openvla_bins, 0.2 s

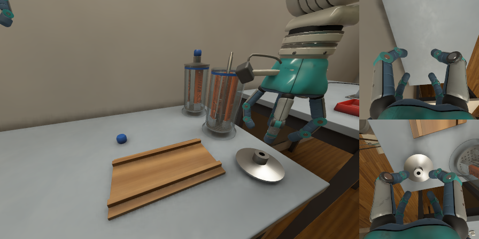R 183 18 239, 0 88 47, 61 -37 70, 55, tips 0 -34 123, 34 0 123, 0 34 123, -34 0 123. L -376 -185 210, 1 88 47, 86 23 -45, 65, tips 0 40 123, 39 0 123, 0 -39 123, -39 0 123. Base. Head -18 28. Camera 232, 0 -88 -47

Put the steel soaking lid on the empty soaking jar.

128 137 133 129 125 126 112 128 128 128 128 128 128 128 128 128 128 128 128 128 128 128 128 128 128 133 128 128 128 128 128 128 128 128 128 128 128 128 128 128 128 128 128
